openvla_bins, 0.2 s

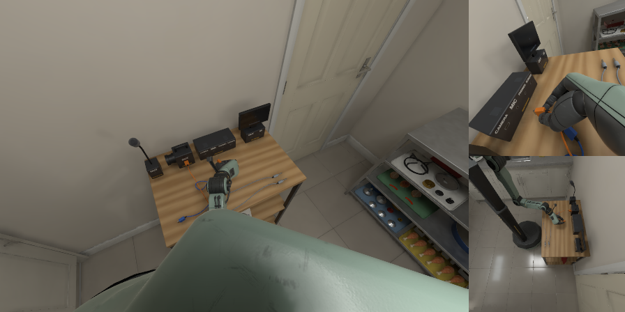R -69 40 935, -48 -10 87, 86 -26 44, 0, tips 20 43 148, 22 69 150, 8 54 75, -14 52 67. Base. Head -71 53. Camera 1694, 0 -60 -80

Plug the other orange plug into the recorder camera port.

120 122 123 108 98 162 0 128 132 126 129 124 126 128 128 128 128 128 128 128 128 128 128 128
